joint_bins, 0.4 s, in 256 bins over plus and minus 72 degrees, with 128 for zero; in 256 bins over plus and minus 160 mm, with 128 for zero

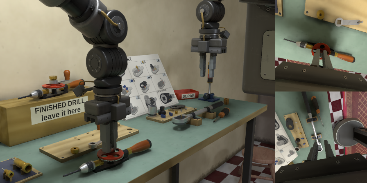R joints 118 42 -118 128 -71 10 83, 444 -285 889, 0 0 -100, -100 0 0, 22. L joints 99 21 -121 113 -61 -3 0, 466 164 755, -1 -1 -100, 1 -100 1, 11. Torso joints 633. Camera -28 627 1033, 64 -74 -20, -76 -65 0

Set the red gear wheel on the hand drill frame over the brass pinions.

128 128 128 128 128 128 128 50 128 128 128 128 128 128 128 60 128
